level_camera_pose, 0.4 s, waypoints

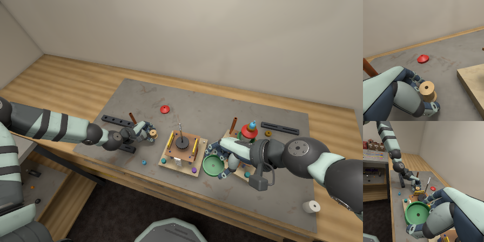R 55 433 148, -49 84 -24, -44 1 90, 34, tips 12 8 104, 12 72 106, 5 38 54, -8 35 48. L -171 643 363, 54 84 1, 2 0 -100, 28, tips 13 -11 104, 13 -67 105, 6 -37 63, -8 -34 56. Base. Camera 675, -6 83 55, 100 7 0
R514608287451584476456501590034t500500500i500500500m500500500r500500500 L457661341554584501502500400028t500500500i500500500m500500500r500500500 B500500500

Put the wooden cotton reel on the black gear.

R514608287451584476456501590018t500507500i500493500 L457661341554584501502500400021t500495500i500505500
